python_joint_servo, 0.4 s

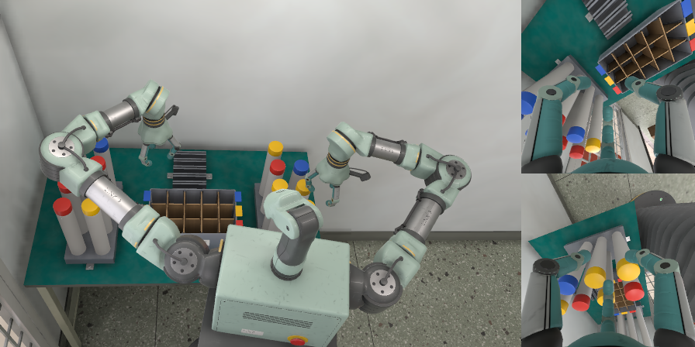R joints 100 34 -86 120 -117 116 87, 402 -120 1081, 0 0 -100, -79 61 0, 58, tips 0 -37 147, 32 18 147, -32 19 147. L joints 124 65 -121 107 -109 104 -80, 440 387 1077, 1 -1 -100, 8 -100 1, 57, tips 0 37 147, 32 -19 147, -31 -19 147. Torso joints 412. Base. Camera -455 117 2264, 60 -3 -80, 11 -99 12
right.servo_j([1.741, 0.592, -1.498, 2.101, -2.035, 2.017, 1.510])
right.gripper.move(0.058)
right.move_thumb(0.000, -0.037, 0.147)
right.move_index(0.032, 0.018, 0.147)
right.move_middle(-0.032, 0.019, 0.147)
left.servo_j([2.170, 1.131, -2.111, 1.869, -1.900, 1.809, -1.397])
left.gripper.move(0.057)
left.move_thumb(0.000, 0.037, 0.147)
left.move_index(0.032, -0.019, 0.147)
left.move_middle(-0.031, -0.019, 0.147)
torso.move(0.412)
base.move(0.000, 0.000, 0.000)

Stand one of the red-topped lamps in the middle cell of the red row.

right.servo_j([1.742, 0.592, -1.497, 2.104, -2.035, 2.018, 1.513])
right.move_index(0.032, 0.019, 0.147)
right.move_middle(-0.031, 0.019, 0.147)
left.servo_j([2.110, 1.006, -2.129, 1.538, -1.853, 1.798, -1.734])
left.move_middle(-0.032, -0.019, 0.147)
